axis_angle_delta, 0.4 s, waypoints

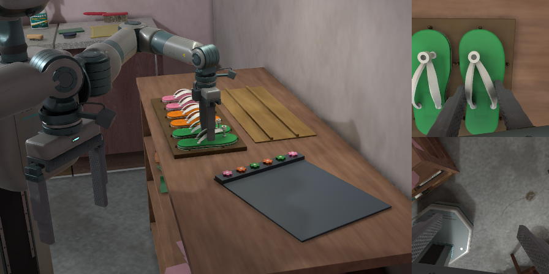R 473 -292 250, 0 0 -100, 0 -100 0, 128. L 249 566 50, 0 0 -100, 78 -63 0, 48. Base. Camera 1111 -925 753, -47 80 -38, 87 49 -3

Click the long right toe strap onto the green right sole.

right position: 0.1 0.0 -0.1
left position: 0.0 -0.1 -1.7; rotation: -0.51 -0.85 0.08 0.1; gripper: 3.8
base: 0.0 0.0 0.0
